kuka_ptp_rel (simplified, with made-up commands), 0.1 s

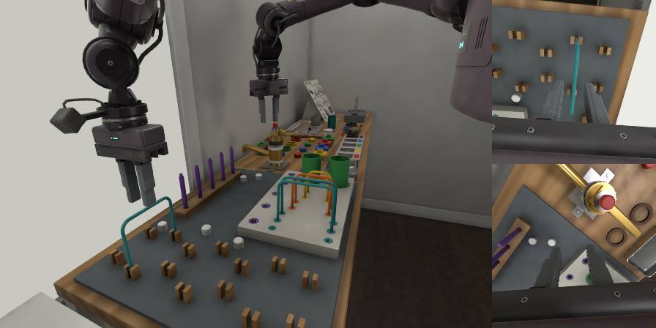R joints 119 36 -129 85 -71 24 -1, 555 -264 191, 0 0 -100, -70 -71 0, 32. L joints 107 29 -123 72 -71 21 43, 592 235 142, 0 0 -100, 100 0 0, 26. Torso joints 735. Base. Camera 249 496 327, 44 -83 -33, -89 -45 -5

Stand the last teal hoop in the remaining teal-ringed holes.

L: PTP_REL {A1 -0.79, A2 -0.09, A3 -0.04, A4 -0.31, A5 0.57, A6 -0.39, A7 0.01}
